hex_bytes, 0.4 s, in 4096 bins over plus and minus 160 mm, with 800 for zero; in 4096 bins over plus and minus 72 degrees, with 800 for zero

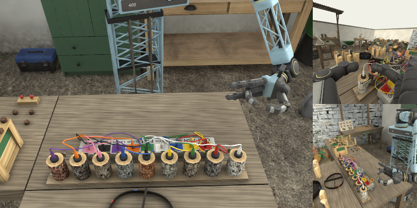R 365 677 702, -60 0 -80, -80 0 60, 30, tips 0 -28 158, 30 123 159, 0 26 160, -30 124 157. Camera 1751, -1 69 73, 100 1 0

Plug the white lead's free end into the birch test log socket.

done
